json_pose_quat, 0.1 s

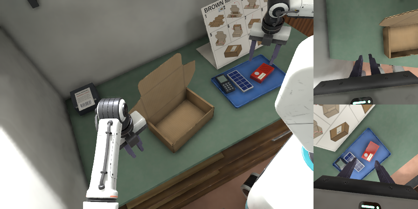R 413 -391 127, 2 -7 -100, -93 -36 1, 72. L 480 254 148, 0 0 -100, -3 -100 0, 23. Base. Camera 146 326 833, 50 -30 -81, -67 -72 -15
{"right": {"position": [0.413, -0.391, 0.127], "rotation": [0.026, 0.823, -0.566, 0.028], "gripper": 0.072}, "left": {"position": [0.480, 0.254, 0.148], "rotation": [0.002, 1.000, -0.016, 0.000], "gripper": 0.023}, "base": [0.000, 0.000, 0.000]}

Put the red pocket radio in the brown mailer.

{"right": {"position": [0.407, -0.414, 0.118], "rotation": [0.035, 0.773, -0.632, 0.032]}}
